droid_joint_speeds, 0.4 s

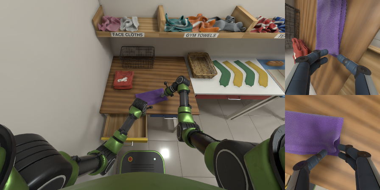R joints 7 20 76 39 -104 56, 619 -203 831, 29 8 -95, 46 -88 7, 26, tips 0 -22 145, 12 21 146, -12 21 147. L joints -32 2 98 2 -93 42, 519 11 823, 69 4 -73, -71 -19 -68, 23, tips 0 21 145, 12 -19 146, -12 -19 146. Torso joints 647. Base. Head 0 57. Camera 103 -1 1639, 54 0 -84, 0 -100 0

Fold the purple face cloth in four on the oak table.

[0.06, 0.05, 0.14, 0.03, -0.18, 0.07, 0.79, 0.000, 0.000, 0.000, 0.000, 0.000, 0.000, 0.000, 0.000, 0.000, 0.05, -0.04, 0.28, 0.01, -0.24, -0.04, 0.82, 0.000, 0.000, 0.000, 0.000, 0.000, 0.000, 0.000, 0.000, 0.000, 0.000, 0.000, 0.000, 0.000, 0.00, 0.00]
